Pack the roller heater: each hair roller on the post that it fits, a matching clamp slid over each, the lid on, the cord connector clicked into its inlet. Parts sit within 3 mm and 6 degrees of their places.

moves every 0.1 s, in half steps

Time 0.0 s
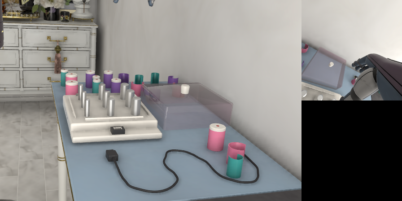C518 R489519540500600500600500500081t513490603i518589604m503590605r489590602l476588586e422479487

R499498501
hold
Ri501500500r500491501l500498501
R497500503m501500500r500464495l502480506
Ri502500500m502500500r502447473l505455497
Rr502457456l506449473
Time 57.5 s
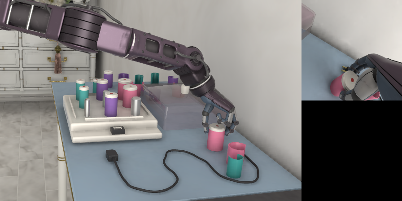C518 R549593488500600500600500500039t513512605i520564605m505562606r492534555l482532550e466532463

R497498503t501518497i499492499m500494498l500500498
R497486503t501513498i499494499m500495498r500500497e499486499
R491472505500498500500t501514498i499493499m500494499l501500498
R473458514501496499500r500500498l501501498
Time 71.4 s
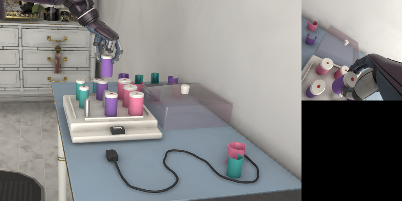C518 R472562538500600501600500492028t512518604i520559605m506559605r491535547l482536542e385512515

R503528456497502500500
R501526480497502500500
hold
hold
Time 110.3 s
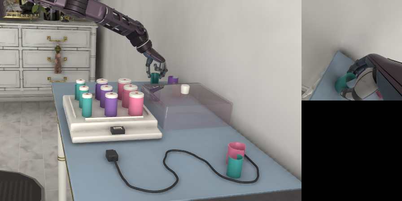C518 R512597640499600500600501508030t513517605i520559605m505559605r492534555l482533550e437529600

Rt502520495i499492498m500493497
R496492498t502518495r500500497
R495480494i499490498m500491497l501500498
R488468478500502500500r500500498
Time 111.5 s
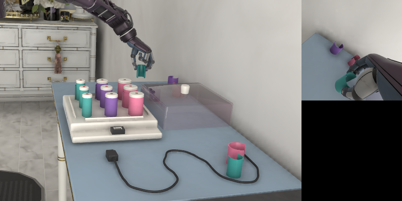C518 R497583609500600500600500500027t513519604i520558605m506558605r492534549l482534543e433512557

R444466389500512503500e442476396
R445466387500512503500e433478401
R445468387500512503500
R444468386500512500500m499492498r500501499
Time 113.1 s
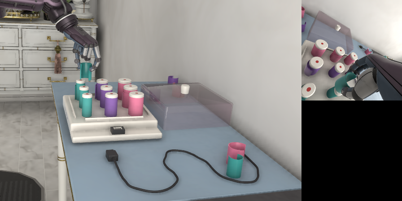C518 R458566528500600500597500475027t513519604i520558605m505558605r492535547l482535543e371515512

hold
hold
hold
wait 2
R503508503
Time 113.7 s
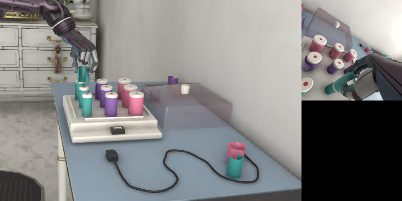C518 R457569525500600500597500474027t513519604i520558605m505558605r492535547l482535543e370515512

R504518502501502499500
R504536502
R501552501
R500570503
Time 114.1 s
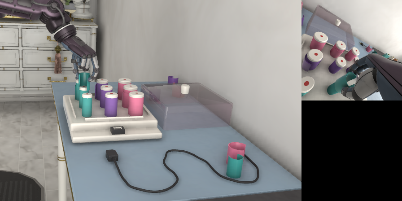C518 R457573525500600501596500473027t513519604i520558605m505558605r492535547l482535543e371515512

R500578503
R500562503
R500538503
R500516503500498500500
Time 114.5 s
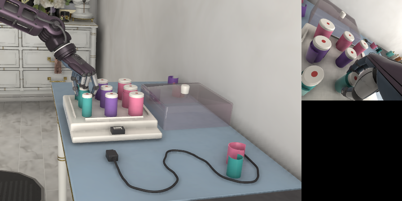C518 R457586525500600501596500473027t513519604i520558605m505558605r492535547l482535543e376515513

hold
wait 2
Rt501509498i499495499m500496499
R499498501t500501500i500499500m500499500
Rt500498500i500502500m500502500
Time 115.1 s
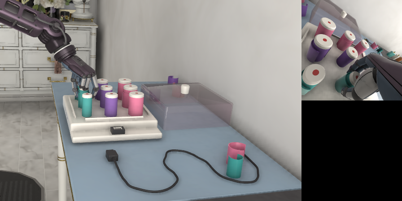C518 R457587525500600501597500474028t513518604i520558605m505558605r492535547l482535543e376515513

R500496503t500496500i500504500m500504500
R500486503t500491500i500511500m500511500r500500501l500500501
R503470503500502500500t500489500i500512500m500512500r500498503l501498502
R507448510501506499500t500492500r500499505l500498504
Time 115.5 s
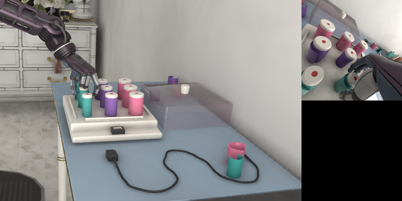C518 R457586525500600501597500474042t513512605i520566606m505566605r492535548l482535543e375515513

R519436523500512497500t500497500l500499503
R540442550502524493500r500500502l500500502
R562462573502534490500r500500502l500501503
R573482585503538489500
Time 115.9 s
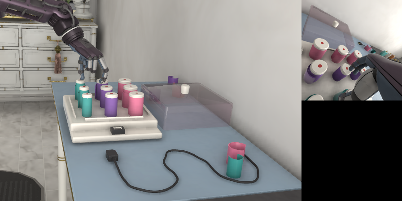C518 R462575531503600502593498464053t513507605i520572605m505572605r492534552l482533547e381513514

R574494586503540489500r500500502l500500501
R568502582503542489500r500500502l501499502
R562504579502544487500e615482560
R559506576503544486500l500500501e608486569
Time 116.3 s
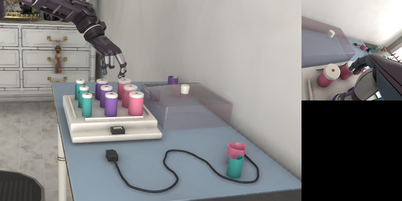C518 R477574548512599501578492438053t513507605i520572605m505572605r492534555l482533550e403510523

R559508573505542487500e600490576
R558512572503542489500
R559510573503542489500
R559512573502542487500e584504600
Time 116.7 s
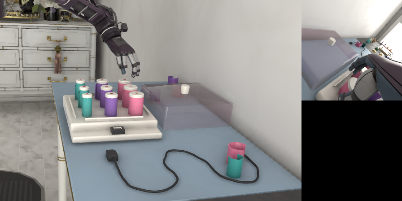C518 R489576562519598500557488418053t513507605i520572605m505572605r492534555l482533550e422509538

R561514575502542487500e579498615
R565516579502542487500e575502632
R565520582503542489500e562514641
R562526579503536489500e548534641
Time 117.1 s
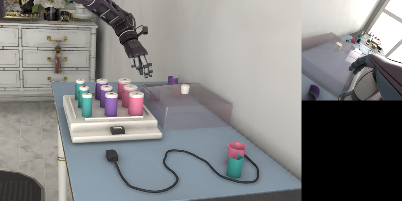C518 R500579574525597496535487407053t513507605i520572605m505572605r492534555l482533550e436510562

R557530570503532489500e532548634
R540534553502522490500e516554605
R523532533500516494500e501548575
R509520513e498532540
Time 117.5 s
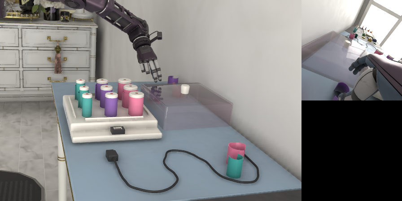C518 R511586586530595492514487402053t513507605i520572605m505572605r492534555l482533550e440519583

R501508504e498514515
Re499500501
hold
hold
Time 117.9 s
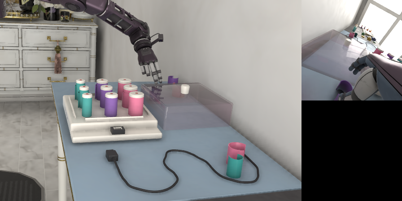C518 R511587587530595491513487402053t513507605i520572605m505572605r492534555l482533550e440521586

hold
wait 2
R497496500
hold
hold
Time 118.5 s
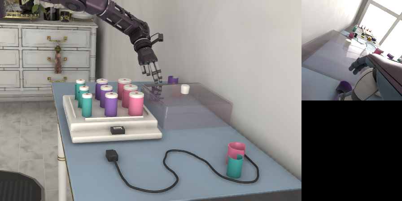C518 R511587587530595491513487402053t513507605i520572605m505572605r492534555l482533550e440520585

R497498500
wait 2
R496524501501500499500t500505500i500495500m500495500
R494546503
R494556503i500495500m500495500
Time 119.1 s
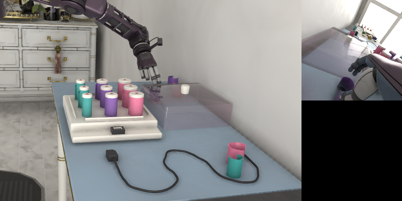C518 R511593587530595492513487402045t513511605i520568605m505568605r492534555l482533550e439523586

R496544501t500504500i500495500m500495500
R497526500499500499500t500504500i500495500m500495500
R499512501t500504500i500495500m500495500
Rt500499500i499499500m500495500
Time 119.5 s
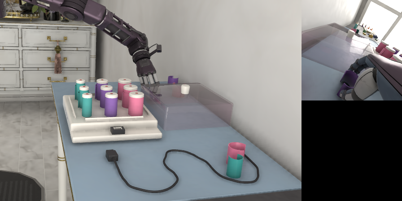C518 R511597587531595491513487402038t513513605i521564606m505563605r492534555l482533550e438529589

Rt500504499i499498499m500498499
Rt500512498i499495499m500496498r500500498l501500498
R497498500t501520497i499492499m500494498
R497486500t501519496i499491499m500493498r500500498
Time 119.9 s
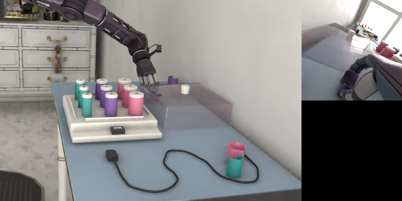C518 R510597587531595491513487402036t513515604i520563605m505563605r492534553l482533548e438529589

R496470498500498500500i499490498m500491498r500500498l500500498
R496446498501496499500i499489498r500500498
R493428493500492500500r500500498l500500498
R489408480500490500500i499490498r499500498l500500498e504418434
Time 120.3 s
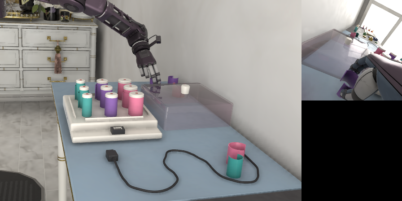C518 R510587586531595493516487402035t513515604i520562605m505562605r492534551l482533546e439521583

R483400464500486500500
R472404444500484500500t501519496r500500498l500501498
R463418425500482500500
R458440408500480500500
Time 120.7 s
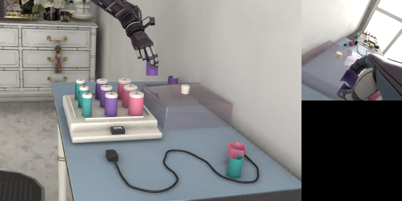C518 R506572577532594495525487404035t513515604i520562605m505562605r492534549l482534544e436506564

R454462401500480500500r500501499l500501499e442466382
R452480395500480500500e432480386
R449492395499480501500e426494394
R449498392500478503500e415514393
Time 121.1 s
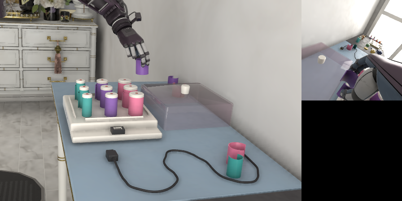C518 R496567555533595500540486409035t513515604i520562605m505562605r492535548l482535543e424501542

R450500393501478501500r500501499l500500499e406532399
R451500390500480500500e396538405
R451500390499482499500e396540417
R451502390499482499500
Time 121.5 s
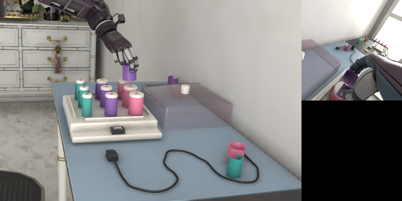C518 R487567534532595505551487415035t513515604i520562605m505562605r492536547l482535543e406507525

R452502392500482500500
R454504401500486500500
R461506416500488500500
R470510438
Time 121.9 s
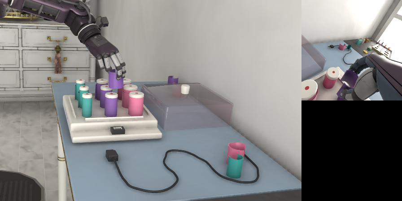C518 R480568518531595508559487420035t513515604i520562605m505562605r492536547l482535542e389512516

R481510455499494499500
R490508477
hold
hold
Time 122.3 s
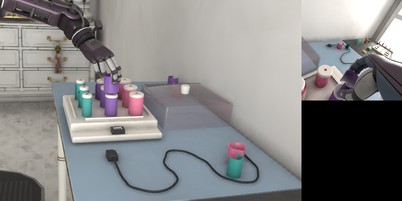C518 R477570512532595508561486422035t513515604i520562605m505562605r492536547l481535542e385513515

hold
hold
R500498503
R501498504
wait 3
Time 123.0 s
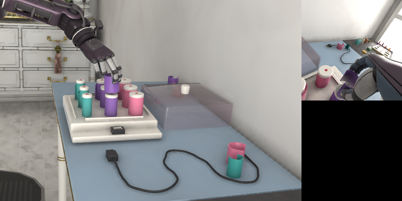C518 R478570512532595508561486422035t513515604i520562605m505562605r492536547l482535542e385513515

R501504501500500503500
R503514503500500506500
R503532503500500506500
R500550503
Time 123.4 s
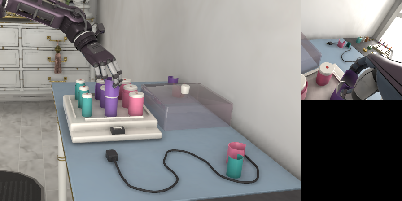C518 R478573512529595508561488422035t513515604i520562605m505562605r492536547l482535542e387512516

R499570501
R497580503
R497564503
R499538501
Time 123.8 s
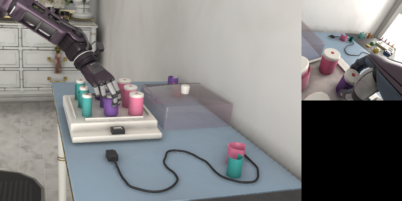C518 R478586512529595508561488422035t513515604i520562605m505562605r492536547l481535542e393513518

R499514501
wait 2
Rt500518496
hold
Rt500509499i500495500m500496499
R499500501t501500500i500499500m500499500
Rt500498500i500502500m500502500
Rt500496500i500504500m500504500
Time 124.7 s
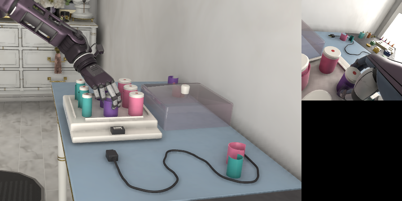C518 R478588512529595508561488422038t513513604i521564606m505563605r492536547l482535542e394513518

R500494503t500494500i499507500m500508500r500500501l500500501
R500484503r500497503l501498504
R500468503t500498500m500504500r500499505l500499503
R500454503i500501500r500499503l501499505
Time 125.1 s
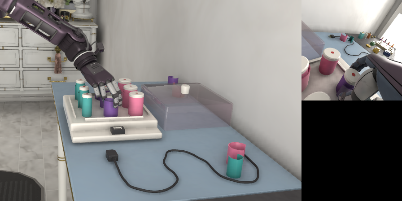C518 R478586512529595508561488422050t513508604i520570606m505570605r492534549l482534545e392513518

R499442501r500500502l500499503
R499438501r500500502l500499503
R499442501
R500454503r500500502
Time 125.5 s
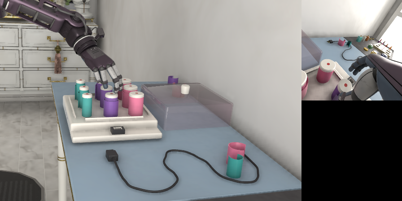C518 R478574512529595508561488422050t513508604i520570606m505570605r492534553l482533549e388512516

R500470503l501500501
R501484501r500500502
hold
hold
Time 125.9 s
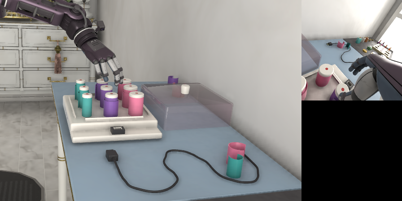C518 R478571512529595508561488422050t513508604i520570606m505570605r492534555l482533550e386512515

hold
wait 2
B500499503
B498495512
B497488525
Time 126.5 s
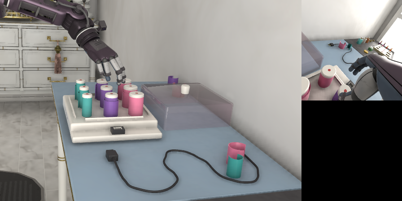C518 R479570513529595508562488422050t513508604i520570606m505570605r492534555l483533550e388512515

B495482538
B494477550
B493472560
R498498504 B493468569
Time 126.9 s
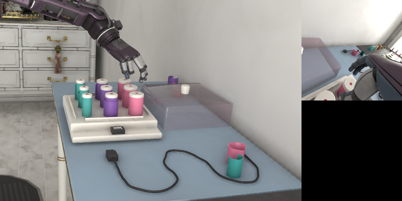C518 R496571526527595513574488433050t513508604i520570606m505570605r492534555l483533550e402512514

B492465575
B492463578
B492463579
B492463579
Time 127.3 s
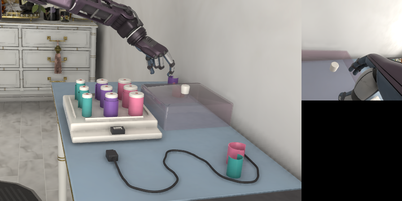C518 R515571549523595519587488451050t513508604i520570606m505570605r492534555l483533550e426512516

B492466574
B493468569
B494473559
B494477549
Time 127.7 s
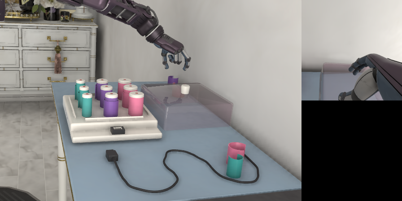C518 R527571571519595523594488469050t513508604i520570606m505570605r492534555l483533550e447512523

B495482537
B497488524
B499495512
hold
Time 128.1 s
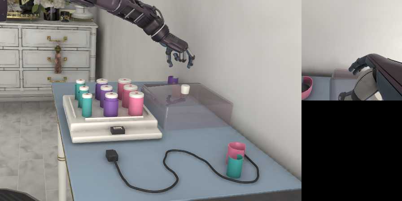C518 R530571579518595524596488474050t513508604i520570606m505570605r492534555l483533550e455512526

hold
hold
hold
hold
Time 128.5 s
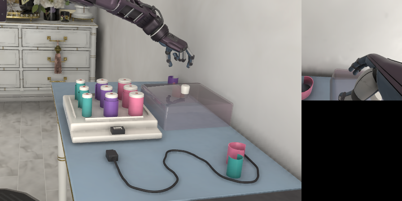C518 R529571579518595524596488474050t513508604i520570606m505570605r492534555l483533550e454512526

hold
hold
R500504511499500501500t500495500i500505500m501505500
R502512523496498504500
R505522541490498507500
